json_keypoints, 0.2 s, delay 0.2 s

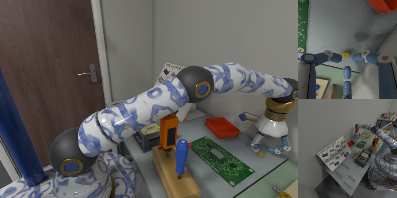R 654 -259 32, 8 -1 -100, 94 -33 8, 26, tips 0 -22 133, 18 10 133, -18 11 133. Base. Camera 38 -328 437, 56 73 -40, 79 -61 0
{"arm": {"points": [644.4, -257.1, 151.4, 632.4, -251.0, 30.0, 676.1, -266.1, 33.7], "thumb": [0.0, -21.7, 132.6], "index": [18.3, 10.5, 133.0], "middle": [-18.0, 10.6, 132.6]}, "base": [0.0, 0.0, 0.000]}

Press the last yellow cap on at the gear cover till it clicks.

{"arm": {"points": [643.3, -255.3, 134.8, 631.3, -249.2, 13.3, 675.0, -264.3, 17.1], "thumb": [0.0, -21.4, 133.2], "index": [18.4, 10.4, 132.9], "middle": [-18.1, 10.7, 132.6]}}
